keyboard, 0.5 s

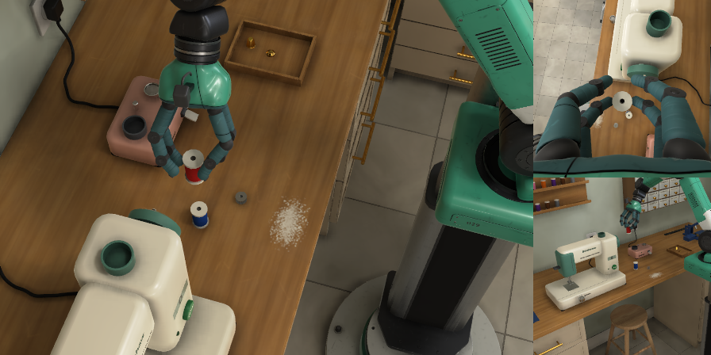R -98 931 579, -8 82 -57, -99 0 14, 25, tips 18 -20 146, 18 20 147, -18 21 147, -18 -21 147. Camera 1268, 1 86 51, 100 -1 0

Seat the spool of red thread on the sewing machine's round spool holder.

> a43 r42 s48 e18 middle 0 -1 -1 ring 0 1 -1
